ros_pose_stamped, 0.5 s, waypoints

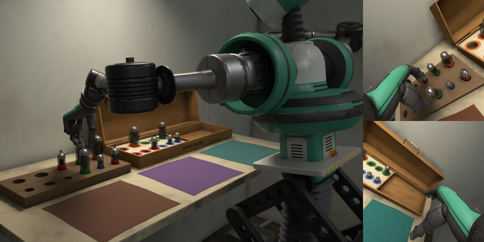R 459 -305 1040, 0 0 -100, 100 0 0, 96, tips 15 -12 123, 21 106 124, 4 106 125, -13 107 122, -28 104 102. L 527 365 909, 0 1 -100, -100 -6 -1, 48, tips 15 -15 124, 24 -78 125, 7 -79 125, -10 -41 66, -21 -39 60. Base. Camera -399 932 1209, 66 -72 -21, -73 -68 2
right_pose: {position: {x: 0.4588, y: -0.3048, z: 1.0395}, orientation: {x: -0.707, y: -0.707, z: 0.000, w: 0.000}}
right_gripper: {position: 0.0960}
right_thumb: {thumb_x: 0.0149, thumb_y: -0.0120, thumb_z: 0.1231}
right_index: {index_x: 0.0211, index_y: 0.1056, index_z: 0.1242}
right_middle: {middle_x: 0.0039, middle_y: 0.1063, middle_z: 0.1253}
right_ring: {ring_x: -0.0126, ring_y: 0.1067, ring_z: 0.1216}
right_little: {little_x: -0.0282, little_y: 0.1043, little_z: 0.1022}
left_pose: {position: {x: 0.5271, y: 0.3645, z: 0.9094}, orientation: {x: -0.726, y: 0.687, z: 0.000, w: 0.004}}
left_gripper: {position: 0.0481}
left_thumb: {thumb_x: 0.0151, thumb_y: -0.0151, thumb_z: 0.1243}
left_index: {index_x: 0.0240, index_y: -0.0779, index_z: 0.1254}
left_middle: {middle_x: 0.0067, middle_y: -0.0786, middle_z: 0.1250}
left_ring: {ring_x: -0.0098, ring_y: -0.0406, ring_z: 0.0664}
left_little: {little_x: -0.0215, little_y: -0.0395, little_z: 0.0597}
base: {forward: 0.0000, left: 0.0000, turn_left: 0.000}

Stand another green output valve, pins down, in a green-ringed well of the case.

right_pose: {position: {x: 0.4591, y: -0.3051, z: 1.0393}, orientation: {x: -0.707, y: -0.707, z: 0.000, w: 0.000}}
left_pose: {position: {x: 0.5270, y: 0.3649, z: 0.8649}, orientation: {x: -0.725, y: 0.689, z: 0.003, w: 0.004}}
left_gripper: {position: 0.0482}
left_thumb: {thumb_x: 0.0152, thumb_y: -0.0154, thumb_z: 0.1243}
left_index: {index_x: 0.0240, index_y: -0.0780, index_z: 0.1254}
left_middle: {middle_x: 0.0066, middle_y: -0.0781, middle_z: 0.1249}
left_little: {little_x: -0.0211, little_y: -0.0395, little_z: 0.0594}
base: {forward: 0.0001, left: -0.0001, turn_left: 0.000}
